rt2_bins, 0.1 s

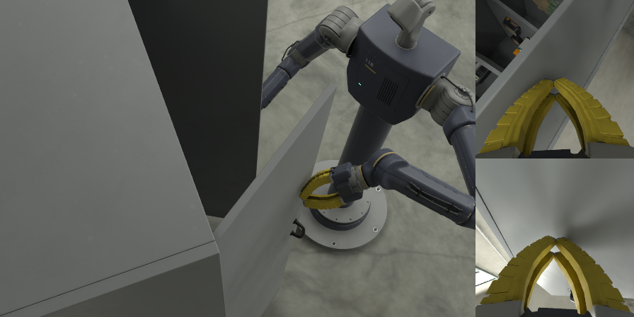R 503 -395 910, 88 13 45, -9 99 -11, 0. L 662 139 1365, 67 -52 -54, 10 78 -62, 0. Camera 1181 417 2621, -33 -34 -88, -72 70 0

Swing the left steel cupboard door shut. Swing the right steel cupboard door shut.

0 140 135 128 126 129 128 254 134 111 127 134 123 124 254
